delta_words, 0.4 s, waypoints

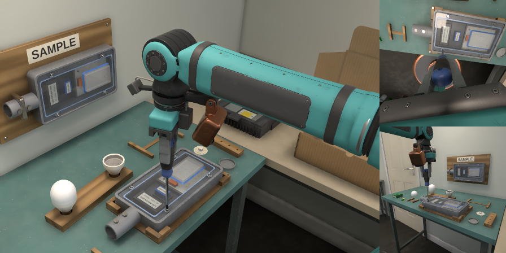R -19 536 707, 0 100 0, 30 0 96, 31. Camera 751, 3 55 83, 100 -5 0

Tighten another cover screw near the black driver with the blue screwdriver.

R up 2 ccw 52 close 9
